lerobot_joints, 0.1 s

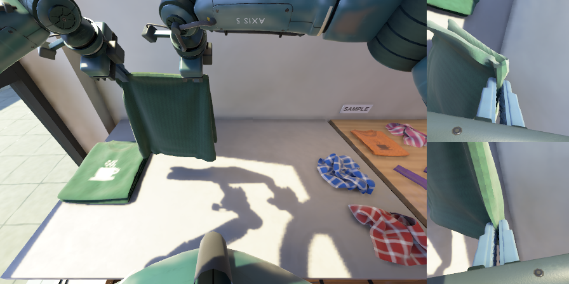R joints 119 4 -101 77 -100 76 -14, 582 47 1239, 67 0 -74, 74 0 67, 6. L joints 94 50 -67 100 66 -87 -44, 583 251 1241, 67 -1 -75, 75 1 67, 7. Torso joints 467. Base. Head 0 41. Camera 114 -1 1403, 75 0 -66, 0 -100 0
{"right_j1.pos": 119.0, "right_j2.pos": 3.7, "right_j3.pos": -101.0, "right_j4.pos": 76.8, "right_j5.pos": -100.3, "right_j6.pos": 75.6, "right_j7.pos": -14.4, "right_grip.pos": 5, "left_j1.pos": 93.8, "left_j2.pos": 49.8, "left_j3.pos": -66.5, "left_j4.pos": 99.7, "left_j5.pos": 66.0, "left_j6.pos": -86.9, "left_j7.pos": -43.8, "left_grip.pos": 6, "t1.pos": 467.0, "forward.pos": 0.0, "left.pos": 0.0, "turn_left.pos": 0.0, "pan.pos": 0.0, "tilt.pos": 41.4}

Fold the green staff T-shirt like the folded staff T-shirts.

{"right_j1.pos": 119.0, "right_j2.pos": 3.6, "right_j3.pos": -101.0, "right_j4.pos": 76.6, "right_j5.pos": -100.2, "right_j6.pos": 75.7, "right_j7.pos": -14.4, "right_grip.pos": 4, "left_j1.pos": 93.8, "left_j2.pos": 49.9, "left_j3.pos": -66.5, "left_j4.pos": 99.7, "left_j5.pos": 66.1, "left_j6.pos": -86.9, "left_j7.pos": -43.9, "left_grip.pos": 5, "t1.pos": 467.1, "forward.pos": 0.0, "left.pos": -6.0, "turn_left.pos": 0.0, "pan.pos": 0.0, "tilt.pos": 41.4}
